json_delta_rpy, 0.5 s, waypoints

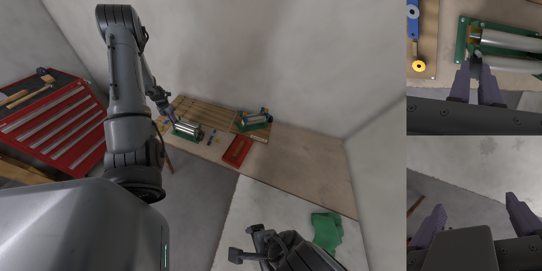R 319 25 243, 0 0 -100, 0 -100 0, 94. L 64 719 124, 23 3 -97, 82 -54 18, 17. Base. Head 82 52. Camera 171 74 754, 9 61 -79, 99 -14 0

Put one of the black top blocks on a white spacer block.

{"right": {"position": {"x": 0.4, "y": -0.6, "z": 0.1}}, "left": {"position": {"x": 6.8, "y": -1.2, "z": -6.0}, "rotation": {"roll": -1.4, "pitch": 12.8, "yaw": -0.4}, "grip": 0.00}, "head": {"pan": -0.1, "tilt": 0.0}}
